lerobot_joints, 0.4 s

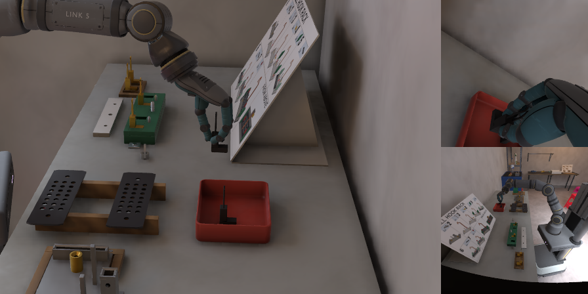R joints 45 27 22 67 -22 51 20, 550 -288 128, 3 -3 -100, 77 -64 4, 3, tips 13 31 105, 20 50 106, 5 44 105. Torso joints 393. Base. Camera 320 -1296 602, 21 88 -43, 97 -22 3
{"j1.pos": 44.5, "j2.pos": 26.5, "j3.pos": 22.2, "j4.pos": 66.6, "j5.pos": -22.4, "j6.pos": 50.8, "j7.pos": 20.1, "grip.pos": 4, "thumb_x.pos": 12.6, "thumb_y.pos": 31.0, "thumb_z.pos": 104.6, "index_x.pos": 20.0, "index_y.pos": 50.2, "index_z.pos": 105.6, "middle_x.pos": 5.4, "middle_y.pos": 43.9, "middle_z.pos": 105.0, "t1.pos": 393.5, "forward.pos": 0.0, "left.pos": 0.0, "turn_left.pos": 0.0}

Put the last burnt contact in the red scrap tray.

{"j1.pos": 45.8, "j2.pos": 35.1, "j3.pos": 20.8, "j4.pos": 63.2, "j5.pos": -23.2, "j6.pos": 44.9, "j7.pos": 17.7, "grip.pos": 0, "thumb_x.pos": 13.7, "thumb_y.pos": 37.8, "thumb_z.pos": 102.7, "index_x.pos": 18.8, "index_y.pos": 44.2, "index_z.pos": 103.7, "middle_x.pos": 5.3, "middle_y.pos": 42.9, "middle_z.pos": 104.6, "t1.pos": 393.5, "forward.pos": 0.0, "left.pos": 0.1, "turn_left.pos": 0.0}
